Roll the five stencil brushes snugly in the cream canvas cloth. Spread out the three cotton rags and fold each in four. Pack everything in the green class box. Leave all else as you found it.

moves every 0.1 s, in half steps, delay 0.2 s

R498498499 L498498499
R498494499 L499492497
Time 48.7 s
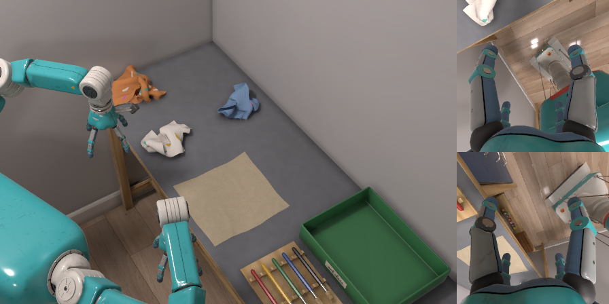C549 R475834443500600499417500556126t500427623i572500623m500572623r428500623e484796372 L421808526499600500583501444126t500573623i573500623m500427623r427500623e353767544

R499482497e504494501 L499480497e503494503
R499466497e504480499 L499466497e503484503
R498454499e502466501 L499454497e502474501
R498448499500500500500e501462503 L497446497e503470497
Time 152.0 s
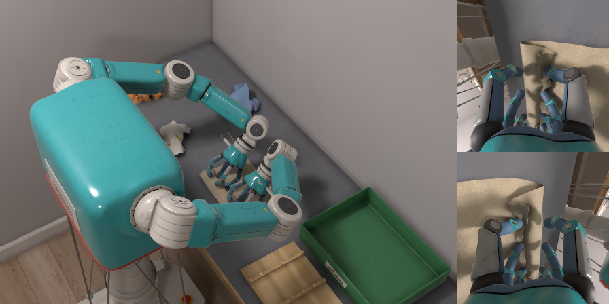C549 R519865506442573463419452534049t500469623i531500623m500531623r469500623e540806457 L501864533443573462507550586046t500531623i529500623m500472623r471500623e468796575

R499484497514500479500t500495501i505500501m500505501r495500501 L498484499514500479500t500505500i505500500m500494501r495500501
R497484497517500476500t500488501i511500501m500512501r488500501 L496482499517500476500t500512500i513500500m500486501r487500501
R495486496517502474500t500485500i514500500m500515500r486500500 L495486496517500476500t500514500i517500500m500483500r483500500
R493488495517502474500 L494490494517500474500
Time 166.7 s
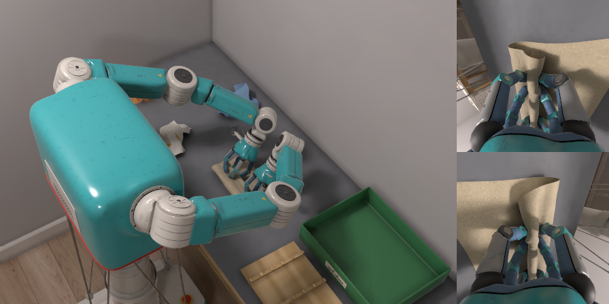C549 R530866514452582468413461530015t500486623i515500623m500514623r486500623e540801463 L512865541452582468512542590019t500516623i516500623m500483623r483500623e470795569

R498500499 Li499500500
Lt500499500
R498500499503500497500i499500500 L499498497503500497500
R500498500505500491500t500497500i502500500m500502500r497500500 L500496500507500492500t500502500i502500500m500498500r498500500
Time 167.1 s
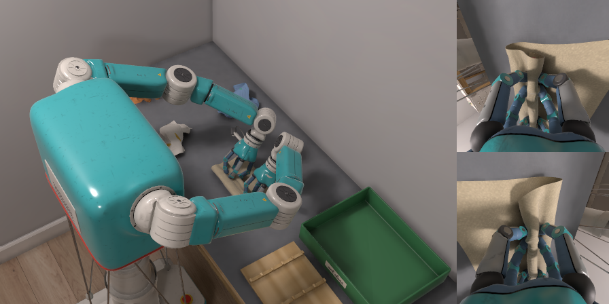C549 R530866513453582469413461530015t500486623i515500623m500514623r486500623e540801463 L512865541453582469513542590019t500516623i516500623m500483623r484500623e470796570

R502498501509500486500t500493500i506500500m500506500r494500500 L502496501509500486500t500506499i505500500m500495500r495500500
R502498501510500484500t500492500i507500500m500508500r492500500 L502496501510500484500t500507499i506500500m500494500r494500500
R502494501512500485500i506500500 L502494501510500484500t500505500i506500500
R501492503512500485500 L504492501510500484500
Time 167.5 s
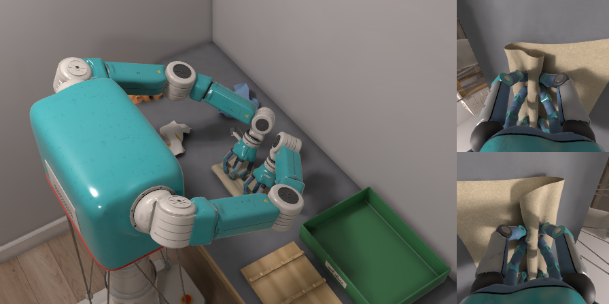C549 R530866514457586472411465528020t500483623i517500623m500516623r483500623e542801461 L512865541457586472515537592022t500518623i518500623m500482623r482500623e469794573

R501494503512500485500 L503494503510500484500i502500500
R503496503510502484500 L503496503510498484500
R503496503510502484500 L504496501510498484500
R506496502510500484500 L504496501510500484500
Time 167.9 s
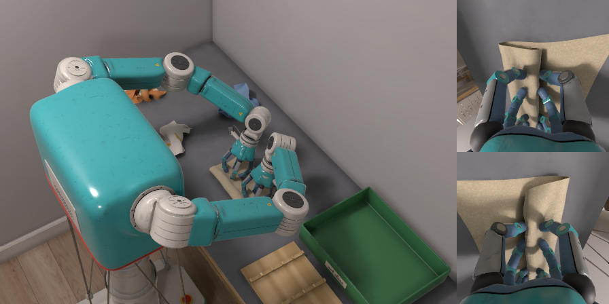C549 R531866514468592479407473525031t500477623i522500623m500522623r477500623e544799456 L513865542468592479519528594032t500523623i523500623m500478623r478500623e468791579

R504496501512500485500 L505496504512500485500
R503496503512500485500 L503496503512500485500
R504496501510500484500 L504496501510500484500
R504496501510500484500 L504496501510500484500
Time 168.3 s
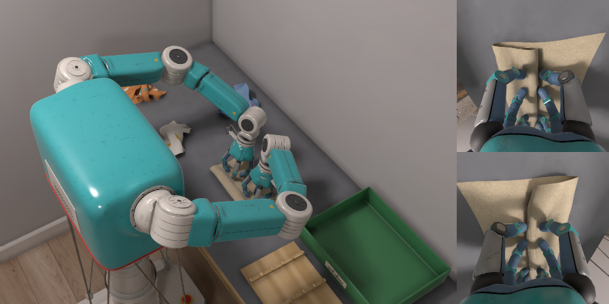C549 R533866515479597486405482524032t500477623i523500623m500523623r477500623e546798453 L515865543479597486521519596032t500523623i523500623m500477623r478500623e467788583

R504498501510500484500 L502498501509500486500
R502498501512500485500 L502498501509500486500i499500500
R501498503512500485500 L501498503510500484500
R501500503510502484500 L501498503510500484500
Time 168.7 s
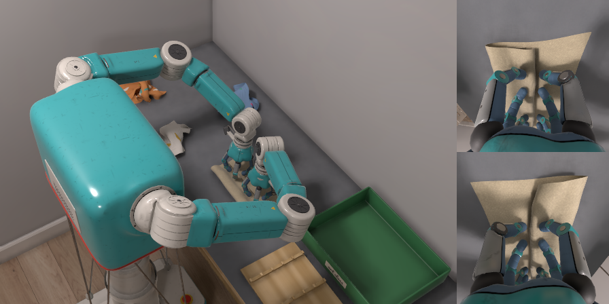C549 R534866516490599493403492523032t500477623i523500623m500523623r477500623e547797450 L516865543490599493523509597032t500523623i523500623m500477623r478500623e466785585

R502500501510502484500 L502500501510500484500e501484503
R500500500512500485500 L502502501512500485500
R500502500511500487500 L500502500512500485500
R500504500509500486500 L500504500510500484500
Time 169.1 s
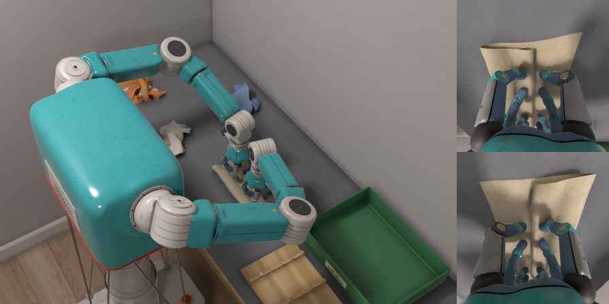C549 R535866517502600501403502523032t500477623i523500623m500523623r477500623e548796448 L517865544501600500523500597032t500523623i523500623m500477623r478500623e466782587

R500504500508500488500 L500502500506500487500
R498502499505500493500 L498502499505500493500
Lm500500501
L500500500500500500500
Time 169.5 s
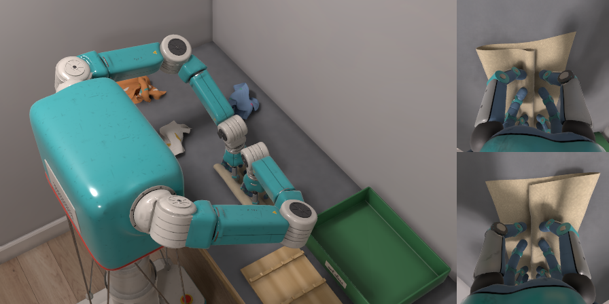C549 R535867517512599508403510523032t500477623i523500623m500523623r477500623e548797446 L517866544512599507523490597032t500523623i523500623m500478623r478500623e466780587

hold
Rm500500501 Lm500499501
R500494500 L500496500499500502500
R502484501499500504500 L501486503499500504500
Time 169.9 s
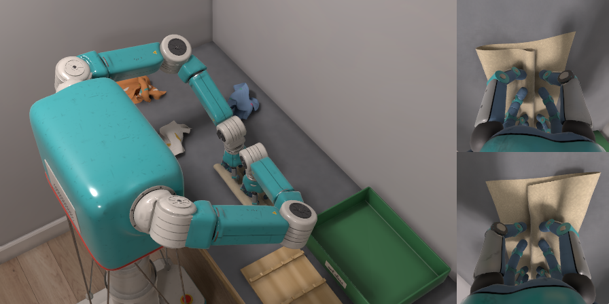C549 R535867517513599508403511523032t500477623i522500623m500523623r477500623e548797446 L517866544513599508523489597031t500523623i523500623m500478623r478500623e466780587

R501474498495500507500 L500474500495500507500
R494468494495500509500 L491466495495500509500
R482466490495500507500 L482466490495500509500m500500499
R476470483494500506500 L476470483495500507500
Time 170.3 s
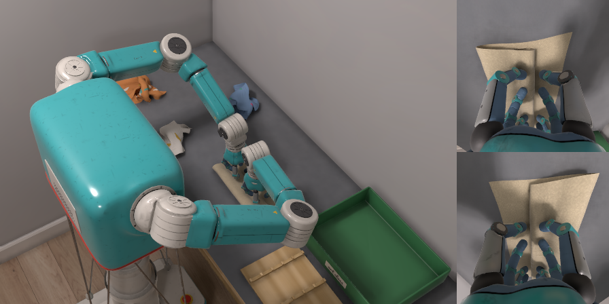C549 R536865517510599506403508523032t500477623i523500623m500523624r477500623e549796446 L517864544510599506523492597032t500523623i522500623m500477624r478500623e466779587

R472476482495500507500 L472476482496500505500
R471484479496500505500 L469484481496500505500
R468492476496500505500 L467492478496500505500
R466496476 L466496476496500505500
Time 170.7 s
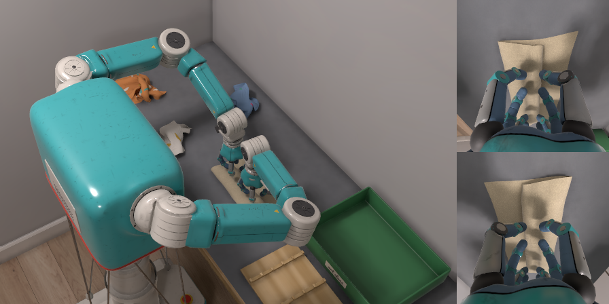C549 R531859514505600503403504523032t500477623i523500623m500523624r477500623e550793445 L513858542505600503523496597032t500523623i522500623m500477623r478500623e465776589

R465498477499500504500 L466498476
R465502477497500503500 L465502477499500504500
R467506478496500505500 L467506480498500506500
R469510479 L469512479496500505500
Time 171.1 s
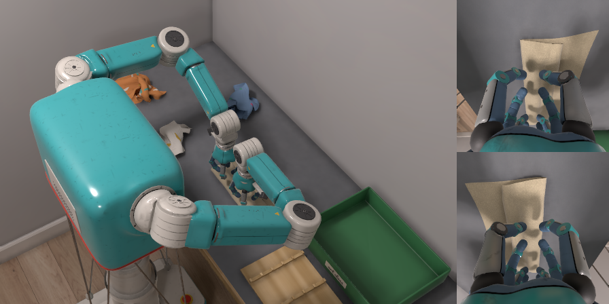C549 R523858509501600501403501523032t500477623i523500623m500523624r477500623e550795443 L505857536501600500523499597032t500523623i522500623m500477623r478500623e465776590

R473512480499500504500 L473514480497500503500e501506498
R477512486497500503500 L478512484
R484508490 L484506490499500502500
L491502495
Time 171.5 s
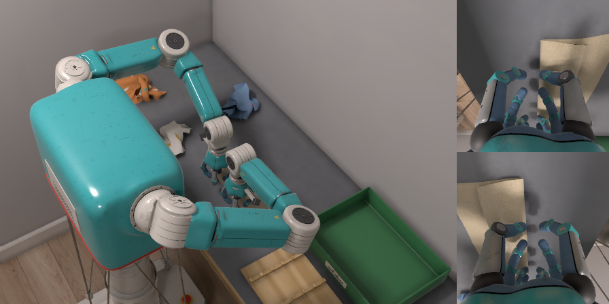C549 R517861505499600499403499523032t500477623i523500623m500523624r477500623e549797442 L499860532498600498523502597032t500523623i522500623m500477623r478500623e465778589

hold
hold
R495504496 L494502498
R493508495 L491508495
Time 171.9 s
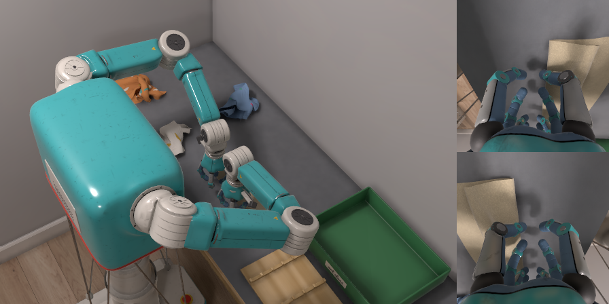C549 R515862504498600498403498523032t500477623i523500623m500523624r477500623e549798442 L497861531498600498523502597032t500523623i522500623m500477623r478500623e465778589

R493512495 L492510493
R494512498 L493512495
R496512499 L496512499
R498512499 L498512499
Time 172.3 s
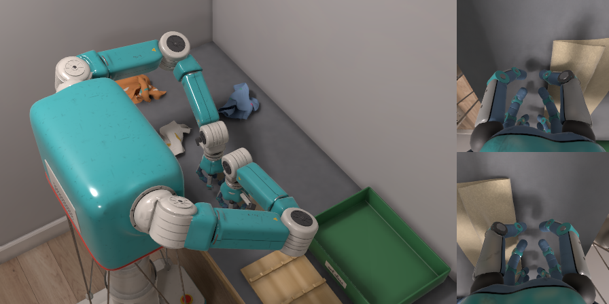C549 R515864503498600498403498523032t500477623i523500623m500523624r477500623e548799442 L496863530498600498523502597032t500523623i522500623m500477623r478500623e465779589

R502510501 L502512501
R505508504 L504510501
R507500505 L507500505
R509492505 L509492505
